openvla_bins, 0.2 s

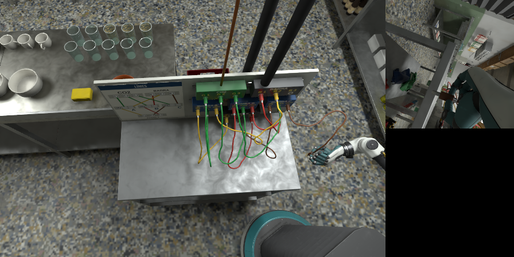R 576 120 1164, -83 -26 49, -46 82 -34, 3, tips 18 34 106, 18 58 108, 7 45 63, -10 42 56, -22 42 50. Base. Camera 2003, -1 -36 -93

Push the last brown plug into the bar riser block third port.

128 123 116 128 128 128 0 128 128 128 128 128 128 128 128 128 128 128 128 128 128 128 128 128 128
